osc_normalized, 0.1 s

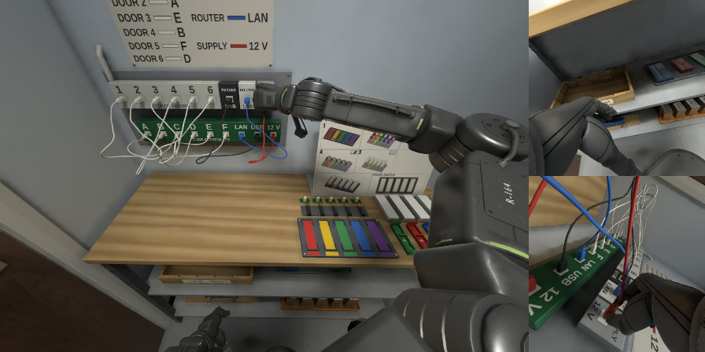R 634 -264 1155, 89 -41 -21, 42 91 0, 0, tips 13 30 104, 14 48 105, 6 38 54, -9 36 48, -18 35 43. L 264 17 661, -23 -32 -92, -97 13 20, 81, tips 13 10 103, 18 -89 104, 3 -90 105, -11 -90 102, -24 -88 86. Base. Head -24 40. Camera 128 -35 1327, 70 -31 -64, -41 -91 0

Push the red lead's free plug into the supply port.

[0.016, -0.009, -0.006, 0.000, 0.000, 0.000, 1.00, 0.000, 0.000, 0.000, 0.000, 0.000, 0.000, 0.000, 0.000, 0.000, 0.000, 0.000, 0.000, 0.000, 0.000, 0.000, -0.003, 0.002, 0.001, 0.000, 0.000, 0.000, -1.00, 0.000, 0.000, 0.000, 0.000, 0.000, 0.000, 0.000, 0.000, 0.000, 0.000, 0.000, 0.000, 0.000, 0.000, 0.000, 0.000, 0.000, 0.000, 0.000, 0.000]
